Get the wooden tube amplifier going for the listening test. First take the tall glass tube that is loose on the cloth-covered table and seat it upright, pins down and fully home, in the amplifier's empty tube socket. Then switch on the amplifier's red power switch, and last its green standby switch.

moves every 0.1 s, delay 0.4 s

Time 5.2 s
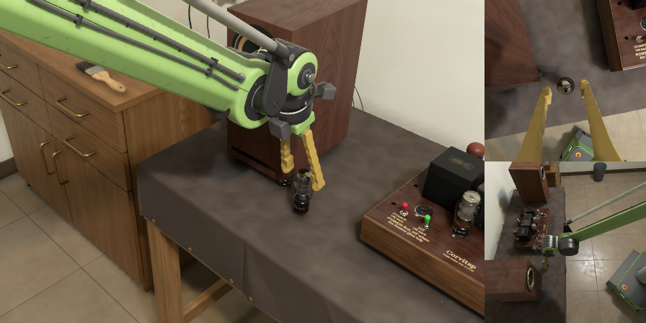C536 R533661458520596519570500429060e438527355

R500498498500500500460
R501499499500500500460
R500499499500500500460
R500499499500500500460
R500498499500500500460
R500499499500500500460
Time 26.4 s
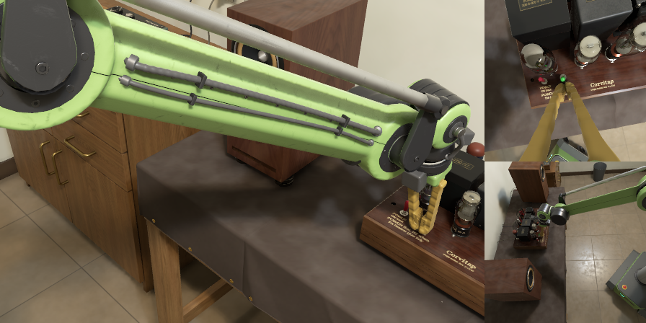C536 R581660426519596520570500429000e461540341

hold
hold
hold
hold
hold
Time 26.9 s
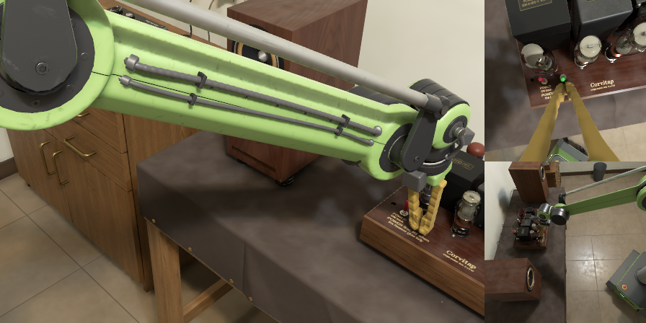C536 R581660426519596520570500429000e461540341

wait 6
R502499502
R505499504
R507500505
R506500505
R505500503
hold
hold
R496497494
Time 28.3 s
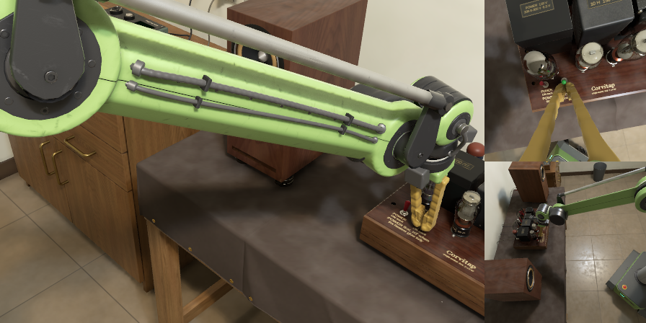C536 R582660428519596519570500429000e462542342

R490493489500500499540
R485486484500500500540
R482480481500500500540
R480473479500500500540
R480467480500500500540
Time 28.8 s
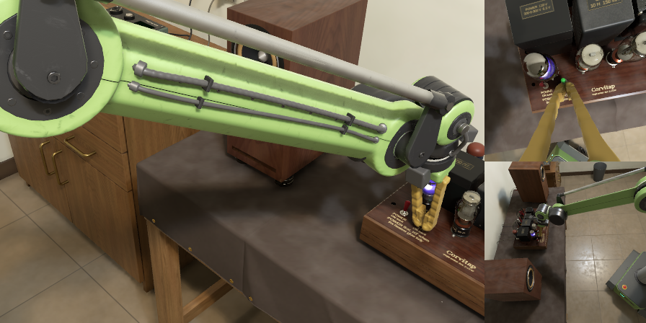C536 R581659426520596520570500429000e461540341

R483468482500500501540
R485471484500500501540
R488477487500499500540
R492483491500499500540
R497491495499500501540
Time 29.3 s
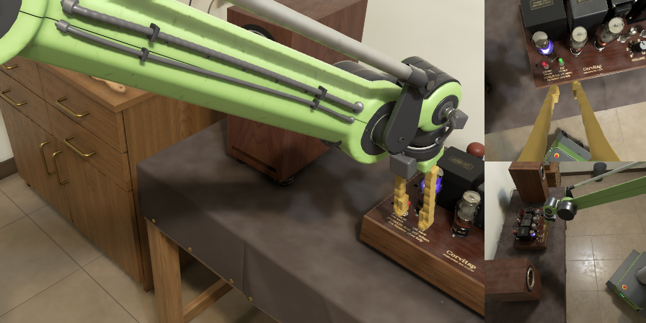C536 R572646417520596520570500429032e453526335

R499496498499501501533
R500499499500500500500
hold
hold
hold
